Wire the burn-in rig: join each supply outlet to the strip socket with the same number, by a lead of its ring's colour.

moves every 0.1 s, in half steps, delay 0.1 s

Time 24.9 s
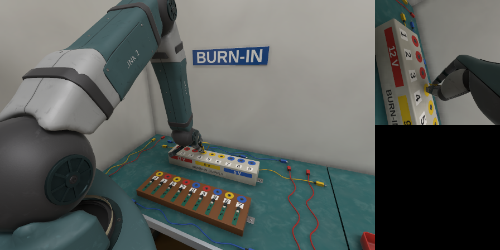C523 R511605430544586528491473596000t521538624i516558626m507545562e483483360

R464468490509508521500t500515494i503483494
R448466485511510527500t498510497i500488496
R432480481512510531500t496508498i499490497
R425492482513510533500
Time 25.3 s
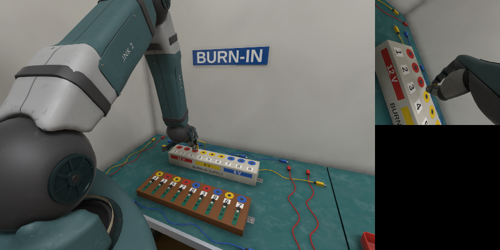C523 R501600427531590531503467594000t523538624i516558626m507545562e479477357

R421498480511508534500t498509497
R420500478511508534500t500511496i502488496
R418500480510506535500t499509497i502490497
R418500480509506534500t500511496i502488496
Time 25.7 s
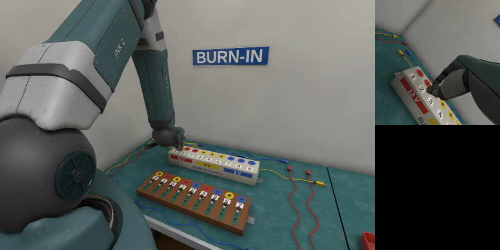C523 R484599423511592538518461590000t521538624i516559626m507545562e472476358

R418500480509506534500t499509497i502490497
R418502480508504537500t500511496i502488496
R418502480505504536500t499510497i501489497
R418502480505504536500t500512496i502487496
